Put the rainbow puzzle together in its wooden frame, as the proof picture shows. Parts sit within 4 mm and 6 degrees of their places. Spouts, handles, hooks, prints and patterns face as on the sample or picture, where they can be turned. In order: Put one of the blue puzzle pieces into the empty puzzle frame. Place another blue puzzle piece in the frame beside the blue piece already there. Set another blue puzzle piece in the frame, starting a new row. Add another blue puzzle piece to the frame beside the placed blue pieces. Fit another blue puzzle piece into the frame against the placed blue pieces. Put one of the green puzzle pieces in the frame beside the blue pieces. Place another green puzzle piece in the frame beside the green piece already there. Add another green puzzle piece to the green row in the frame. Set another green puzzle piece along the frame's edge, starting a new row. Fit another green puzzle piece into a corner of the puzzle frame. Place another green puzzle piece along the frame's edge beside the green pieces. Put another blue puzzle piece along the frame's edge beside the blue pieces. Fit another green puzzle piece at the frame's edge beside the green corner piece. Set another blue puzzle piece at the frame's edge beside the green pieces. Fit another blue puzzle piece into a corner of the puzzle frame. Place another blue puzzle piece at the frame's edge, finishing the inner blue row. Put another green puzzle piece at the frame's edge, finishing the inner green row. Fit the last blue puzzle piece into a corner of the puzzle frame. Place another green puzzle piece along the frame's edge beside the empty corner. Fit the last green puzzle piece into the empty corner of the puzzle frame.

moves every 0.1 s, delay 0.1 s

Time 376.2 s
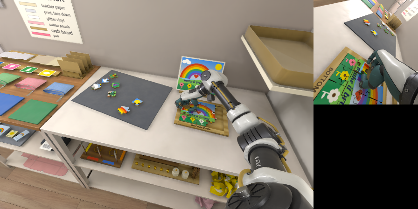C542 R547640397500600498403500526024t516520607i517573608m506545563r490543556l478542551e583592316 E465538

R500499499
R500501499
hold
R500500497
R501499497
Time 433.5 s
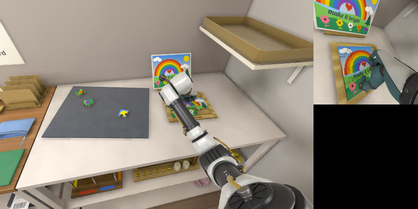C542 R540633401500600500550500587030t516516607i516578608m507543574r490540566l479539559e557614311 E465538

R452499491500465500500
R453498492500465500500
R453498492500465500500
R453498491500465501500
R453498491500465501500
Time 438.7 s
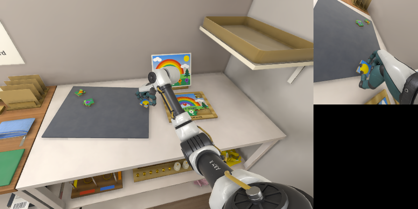C542 R501633402500600500417500555024t516520607i517572608m507545563r490543556l478541551e547609319 E465538

R561498522500521500500
R562498522501521500500
R560498522501520500500
R561498522500520499500
R561498522500520499500
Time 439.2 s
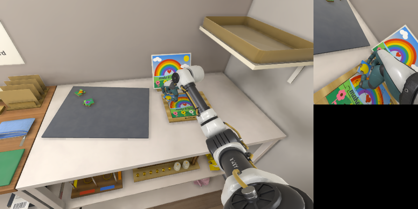C542 R528633412499600500438500578024t516520607i517572608m507545563r490543556l478541551e562604319 E465538

R561498522500521499500
R559498522501520500500
R557498521501519500500
R553500518501517500500
R545504515500515499500
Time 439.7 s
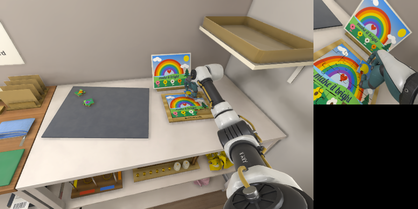C542 R560633425499600500470500595024t516520607i517572608m507545563r490543556l478541551e570594322 E465538

R536507512500513499500
R524511508500509499500
R515512505501505499500
R507508501501502499500
hold
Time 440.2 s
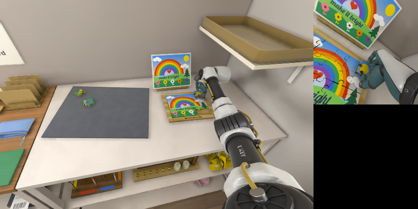C542 R572639430500600500484500599024t516520607i517572608m507545563r490543556l478541551e566591326 E465538

hold
hold
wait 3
R499497497
hold
hold
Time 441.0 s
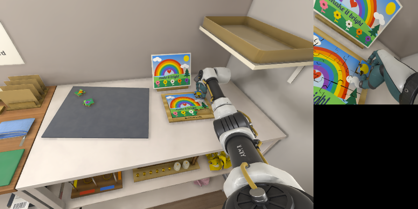C542 R572639430500600500484500599024t516520607i517572608m507545563r490543556l478541551e566591326 E465538

hold
R500497498500500501500
R500498497501501504500
R500499497502501507500
R501500496502500507500
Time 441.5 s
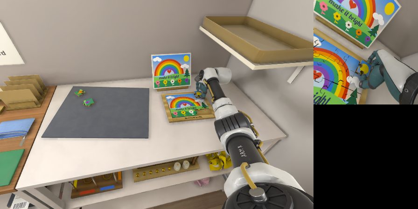C542 R572639430497600501484499599024t516520607i517572608m507545563r490543556l478541551e566591326 E465538

R501501497502500505500
R500501497
R499501498
hold
R500499498500500499500
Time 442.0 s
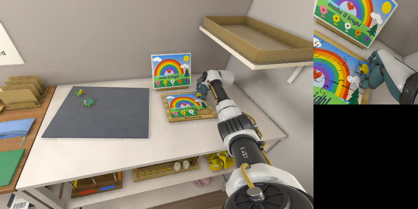C542 R572640430491600503485496599024t516520607i517572608m507545563r490543556l478541551e569591325 E465538

R500499498498500497500
R499499498496500495500
R497499498496500494500
R497499497496500494500
hold
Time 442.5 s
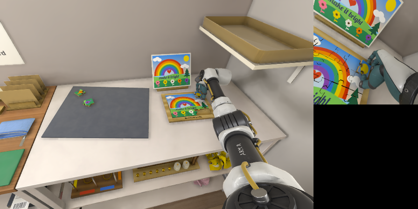C542 R572641430498600498485501599024t516520607i517572608m507545563r490543556l478541551e565590327 E465538

R499500497499499498500
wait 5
R500497497
hold
hold
R499497497
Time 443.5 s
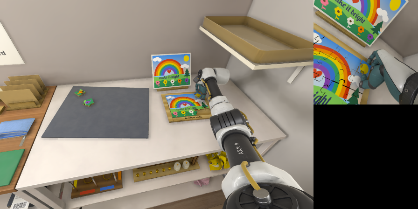C542 R572641429500600496484504599024t516520607i517572608m507545563r490543556l478541551e563589328 E465538

hold
hold
Rt500506498i501494498
R500497497t501500500i500499500
Rt500498500i500502500
Rt498496500i500504500
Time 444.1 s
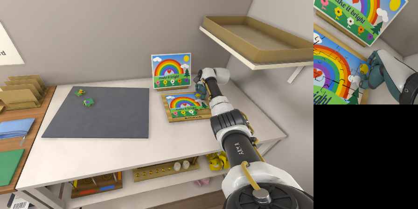C542 R572641429500600496484504599024t517519607i517573608m507545563r490543556l478541551e563590328 E465538

R499497497
Rt500498500i500503500m500499503r500499502l500499501
Rt501500500i499502500m500499506r500497503l501497503
R500495497t501500500i499502500r500499505l501498505
R500490497501501500500m500500506r500499503l500499503
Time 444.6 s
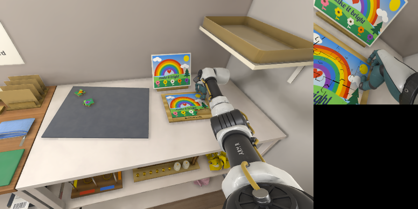C542 R572641429500600496484504599029t516516607i516577608m507543567r490541558l478539553e563590328 E465538

R495484497502503500500m500500506r500501505l500500502
R486480495502505500500r500499505l500500502
R471481493502510500500r500499505
R457484490502516500500
R445490488501521500500l501500502
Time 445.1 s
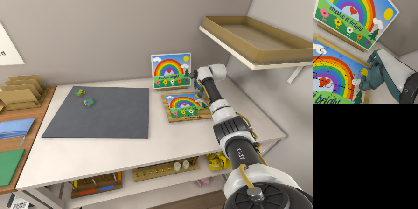C542 R564634428500600499494501600030t516516607i516578608m507543574r490540565l478539557e566594324 E465538

R438494488501523500500
R433497488500525500500m500500501
R433498488500525500500l500500501
R433497488500525500500
R433498487500526500500
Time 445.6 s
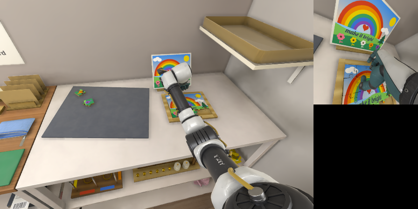C542 R534633422500600500534500594030t516516607i516578608m507543574r490540566l479539559e546605322 E465538

R437498488500524499500
R444499489500521499500
R454501491500517500500
R466503493500513500500
R479503495500509500500
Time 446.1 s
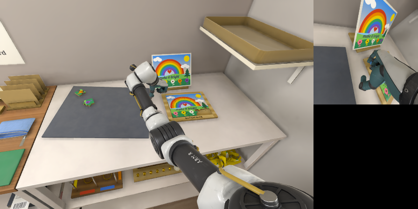C542 R507633417500600500565500576030t516516607i516578608m507543575r490540566l479539559e516600322 E465538

hold
R498499498
hold
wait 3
R501499499
hold
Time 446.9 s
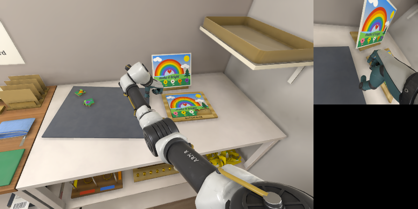C542 R503634417500600500569500572030t516516607i516578608m507543575r490540566l479539559e511597322 E465538

R501499499
R500498499
hold
hold
B502502501
B507506503
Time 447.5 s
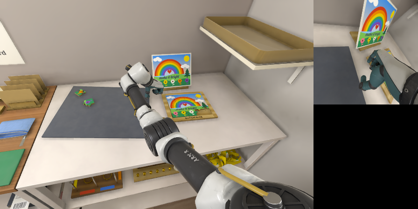C542 R503635417500600500569500572030t516516607i516578608m507543575r490540566l479539559e511597322 E465538

B515513507
B523521511
B530528515
B536533518
B541537520
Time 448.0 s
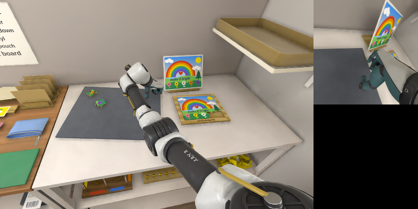C542 R502635417500600500569500572030t516516607i516578608m507543575r490540566l479539559e510596322 E465538

B544539522
B544540522
B544540522
B543540521
B541537521
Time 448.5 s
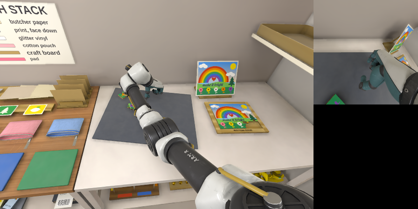C542 R503635417500600500569500572030t516516607i516578608m507543575r490540566l479539559e515597321 E465538

B535532518
B530527515
B524522512
B516515508
B508507504
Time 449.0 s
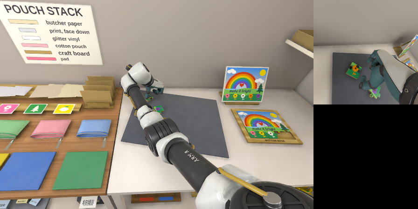C542 R504635417500600500569500572030t516516607i516578608m507543575r490540566l479539559e514597322 E465538

hold
hold
hold
hold
hold
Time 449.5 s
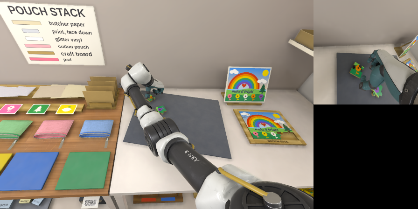C542 R503635417500600500569500572030t516516607i516578608m507543575r490540566l479539559e511597322 E465538

hold
hold
hold
R500505498
R499511497
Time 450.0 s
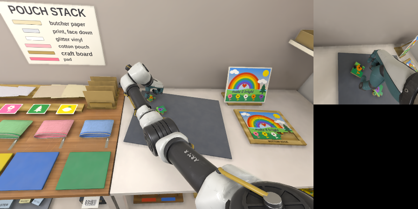C542 R503635417500600500569500572030t516516607i516578608m507543575r490540566l479539559e511597322 E465538

R499515497
R500513498
R500510498
R500507498
hold
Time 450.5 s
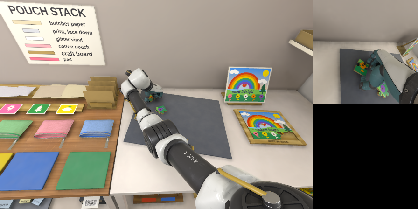C542 R503642417500600500569500572030t516516607i516578608m507543575r490540566l479539559e511598321 E465538

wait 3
R500498499
Rt501512500i501489500
hold
Rt501511499i501489499
Rt500500498i501497497m500500499r500500499
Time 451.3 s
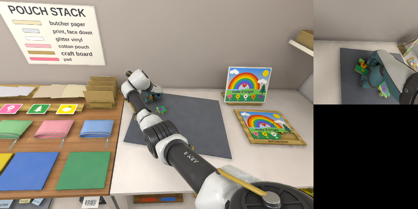C542 R503643417500600500569500572023t516521608i516574609m507543575r490540566l479539559e511598321 E465538

Rt500505497i501492496m500500497r500500497l500501498
Rt501510496i502489494l501500497
Ri502490496m500500497r500500497l501501497
Rt501513496i502488496m500500497r500500497l501501498
Rm500500497r500500497l501500498
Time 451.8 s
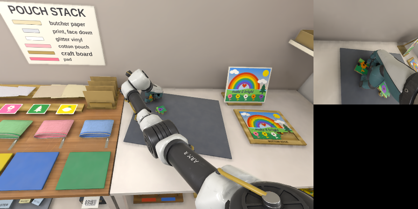C542 R503643417500600500569500572023t517520607i517573607m507544572r490540563l479539557e511598321 E465538

Rm500500497r500500497l500500498
Rm500500497r500500497l500500498
Rt500510497i501490497
R500497498t500503499i500497499m500500501r500500501l501500500
Rt500499500i500501500l500500501
Rt499497500i500503500
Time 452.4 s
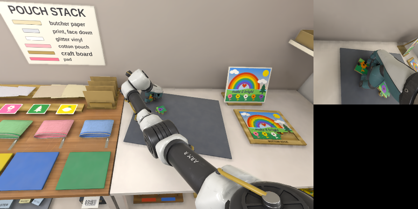C542 R503643417500600500569500572023t517520607i516573608m507544568r490540560l479540554e511598321 E465538

R500498499t499496500i500503500l500500501
hold
Rt500499500m500500502r500500502l501500501
Ri500501500m500500504l500499502
R500497498m500500504r500500502l500499503
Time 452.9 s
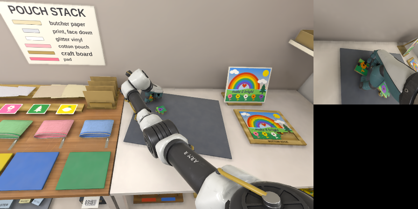C542 R503642417500600500569500572028t516517607i516577608m507543570r491540562l479540556e511598321 E465538

Rt501505500i501494500m500500504r500500504l500499504
Rt501507500i500498500
Rt500505499i500495499m499500500r500501501l500500501
Rt500500499i500498499m499500500r499500501
Rt500501499i501495498m500500498r499500499l500501499
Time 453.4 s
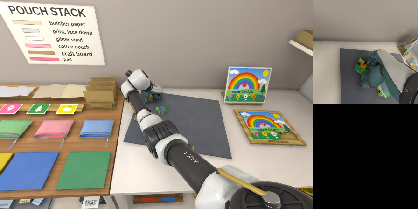C542 R503642417500600500569500572023t516521607i516574607m506543574r491540565l479539559e511598321 E465538

Rm500500498r500500498l500501498
Rt500503500i500496500m501500497
Rt500504499m500500497r500501498l501500498
Ri500495499m500500497r500501498l501500498
Rt500506498i501493498r500501498
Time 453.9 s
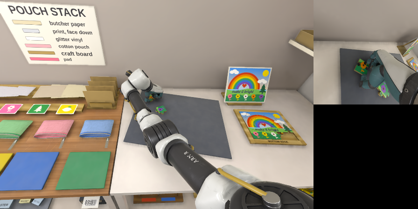C542 R503642417500600500569500572023t516520607i517573607m506544569r490541562l479540556e511598321 E465538

R500497498t500507498i501492498m500500498r500501497l500501498
R500494498
R502487498500499500500t500508498i501491497m500501498l500501498
R506480498500497500500
R517476498500492500500t501510497i502489496m500501498r500500498
R533479497500486500500
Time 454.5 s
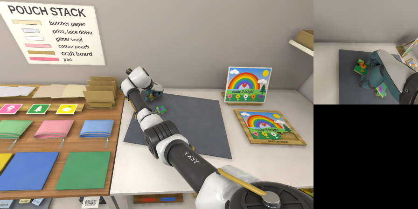C542 R504638417500600500568500573023t516520607i516573608m506544567r490542560l479541554e512599321 E465538

R548485495500480500500t501511497i502488496m500500498r500501498l500500499
R557491494500475500500
R559495494500473500500t500513496i502487495m500500498r499501498l500501498
R561496495500472500500
R560496494500473500500
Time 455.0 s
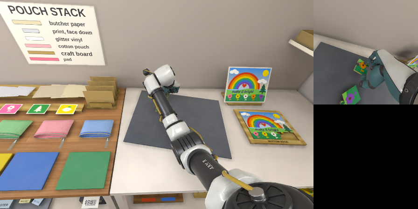C542 R526633415500600500539500592024t517520607i517572608m506545565r490543557l478541552e538610318 E465538

R561497494500473500500
R557498494500474501500
R552499495500476501500
R542500495500481501500
R531502496500486501500
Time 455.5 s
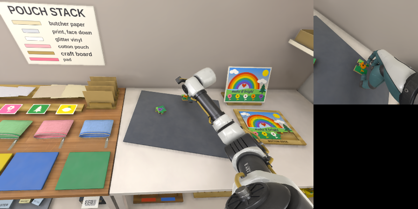C542 R556633413501600500491500600024t516520607i517572608m506545564r490543556l478542551e584597312 E465538

R519502497500491501500
R510501498
R502499499
hold
hold
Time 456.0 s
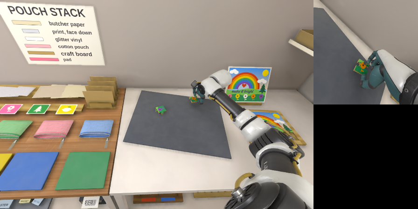C542 R563634413500600500480500598024t516520607i517572608m506545564r490543556l478542551e590591311 E465538

B500500499
B499499492
B497499478
R501498498 B495498460
B492497446
